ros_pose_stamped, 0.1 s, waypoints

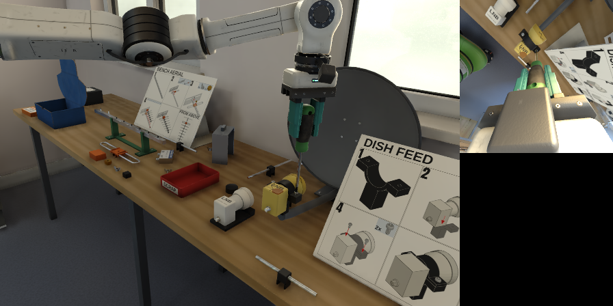R 795 -494 295, 0 0 -100, 80 -60 0, 33. Base. Camera 169 -772 526, 74 55 -39, 61 -79 2
pose: {position: {x: 0.7950, y: -0.4941, z: 0.2955}, orientation: {x: -0.894, y: -0.447, z: 0.000, w: 0.002}}
gripper: {position: 0.0326}
base: {forward: 0.0000, left: 0.0000, turn_left: 0.000}

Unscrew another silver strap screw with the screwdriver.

pose: {position: {x: 0.7957, y: -0.4943, z: 0.2931}, orientation: {x: -0.667, y: -0.745, z: 0.001, w: 0.001}}
gripper: {position: 0.0000}
